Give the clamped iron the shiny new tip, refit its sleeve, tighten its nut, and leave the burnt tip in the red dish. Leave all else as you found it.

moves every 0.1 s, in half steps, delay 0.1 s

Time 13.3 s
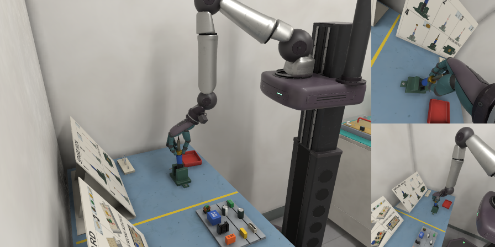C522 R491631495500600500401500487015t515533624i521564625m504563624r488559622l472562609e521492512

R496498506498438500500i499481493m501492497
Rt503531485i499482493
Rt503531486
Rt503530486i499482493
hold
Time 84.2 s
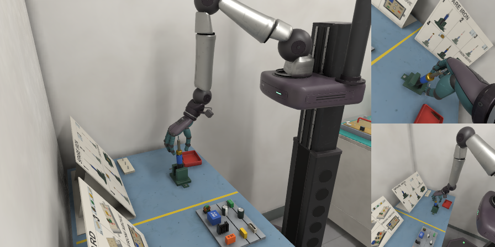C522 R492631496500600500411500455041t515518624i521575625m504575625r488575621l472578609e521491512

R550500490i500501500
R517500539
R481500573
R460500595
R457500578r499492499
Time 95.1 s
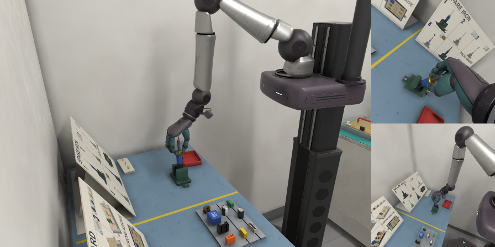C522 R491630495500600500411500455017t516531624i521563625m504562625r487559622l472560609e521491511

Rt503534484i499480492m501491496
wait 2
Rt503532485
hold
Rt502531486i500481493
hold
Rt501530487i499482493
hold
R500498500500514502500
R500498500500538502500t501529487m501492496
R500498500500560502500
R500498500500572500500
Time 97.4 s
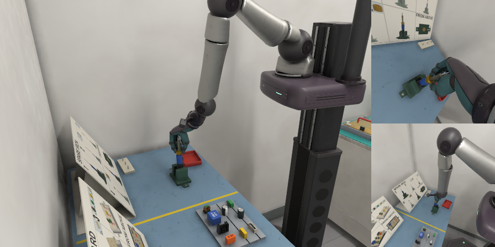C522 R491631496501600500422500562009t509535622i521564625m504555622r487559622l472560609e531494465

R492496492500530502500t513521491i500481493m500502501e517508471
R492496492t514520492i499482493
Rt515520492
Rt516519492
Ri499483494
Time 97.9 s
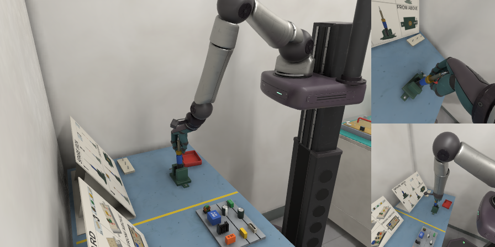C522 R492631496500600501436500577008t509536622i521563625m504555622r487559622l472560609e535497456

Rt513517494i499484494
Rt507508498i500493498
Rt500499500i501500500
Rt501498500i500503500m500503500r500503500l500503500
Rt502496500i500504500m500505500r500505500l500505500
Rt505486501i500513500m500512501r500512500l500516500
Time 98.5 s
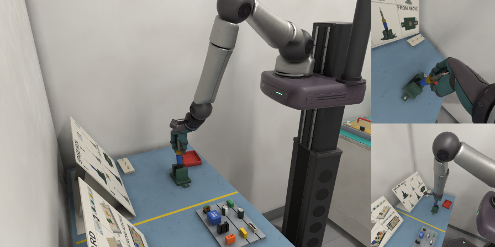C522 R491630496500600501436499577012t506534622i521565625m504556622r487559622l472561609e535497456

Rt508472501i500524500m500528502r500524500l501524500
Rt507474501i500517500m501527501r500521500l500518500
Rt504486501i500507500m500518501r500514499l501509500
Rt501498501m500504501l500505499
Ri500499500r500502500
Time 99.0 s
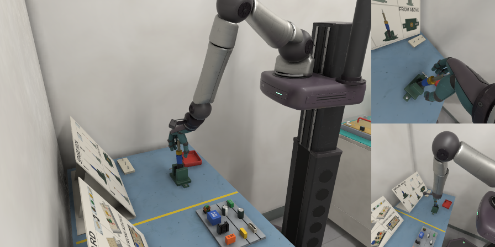C522 R491630495500600500436500577066t515506624i521587625m504587624r487584622l472585610e535496456

hold
R502498502m500499500
R502484502
R502464502
R502434504
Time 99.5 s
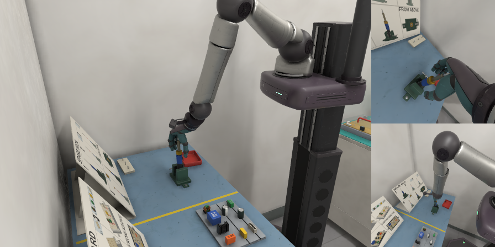C522 R491630495500600500436500577063t515508625i521585625m504586625r487586622l472588609e535496456

R502408504
R504388502
R508378498500498500500
R514392493504490504500
R520416489508478512500e572442491
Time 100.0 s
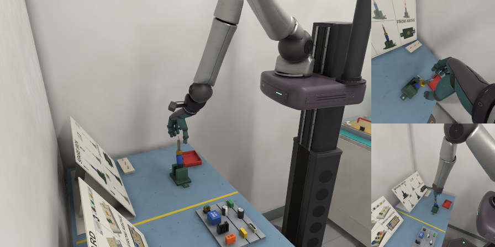C522 R491612494499600500436499577063t515508625i521585625m504586625r487586622l472589609e542478466

R527442483511468516500e574472453
R531458479515462519500e568486446
R533464475515462521500e555488464
R533466477515462521500e543486480
R533466477513462523500
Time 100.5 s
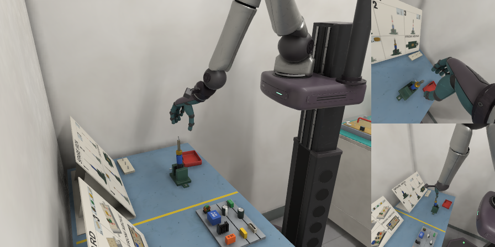C522 R495599491489599508423487562063t515508625i521585625m504586625r487586622l472589609e555470461

R533466475513460521500
R527474481511468516500
hold
hold
hold
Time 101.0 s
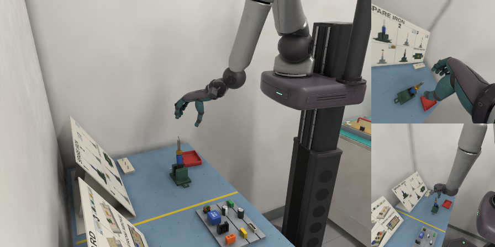C522 R500593487474596512413471540063t515508625i521585625m504586625r487586622l472589609e561467460

R502500502
hold
hold
hold
hold
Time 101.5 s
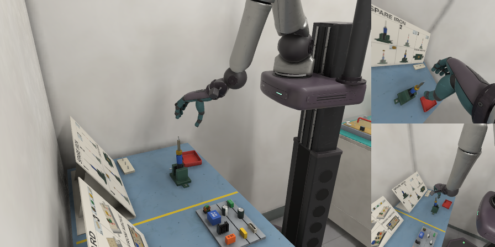C522 R500593486474596512413471539063t515508625i521585625m504586625r487586622l472589609e561467460

hold
hold
hold
hold
hold
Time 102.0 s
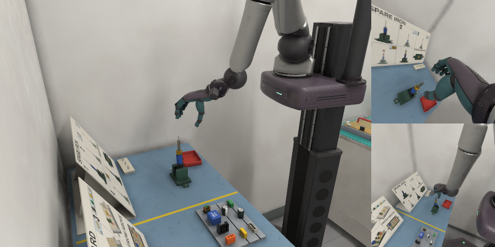C522 R500593486474596512413471539063t515508625i521585625m504586625r487586622l472589609e561467460

done
